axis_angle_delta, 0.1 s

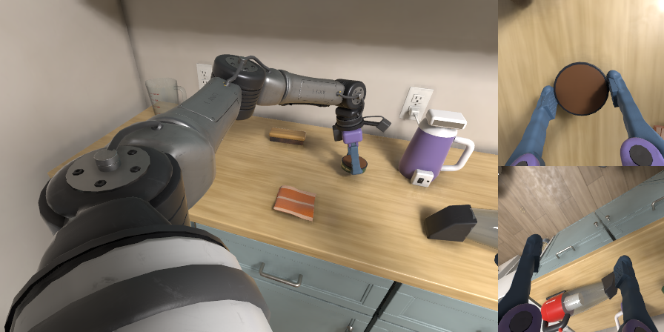R 442 56 1106, 0 0 -100, 0 100 0, 100. L 621 510 934, 25 -17 -95, -57 -82 0, 70. Camera 78 78 1385, 34 72 -60, 90 -43 0

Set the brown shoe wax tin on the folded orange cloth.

right position: -0.1 0.0 0.0; rotation: 0.09 -0.99 0.07 0.1
left position: -4.4 -0.6 1.6; rotation: -0.88 0.42 -0.21 0.4; gripper: 6.2
